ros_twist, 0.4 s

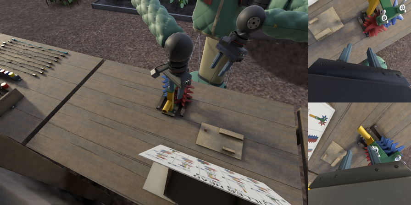R 823 271 195, 0 0 -100, -19 -98 0, 46. L 623 334 222, 35 -14 -93, -36 -93 1, 47. Camera 1177 545 698, -40 -47 -79, -71 70 -6

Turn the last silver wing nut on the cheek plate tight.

right_twist: {linear: {x: -0.041, y: -0.077, z: 0.001}, angular: {x: -0.01, y: 0.00, z: 0.42}}
right_gripper: {position: 0.047}
left_twist: {linear: {x: 0.000, y: 0.000, z: 0.001}, angular: {x: 0.00, y: 0.00, z: 0.00}}
left_gripper: {position: 0.047}
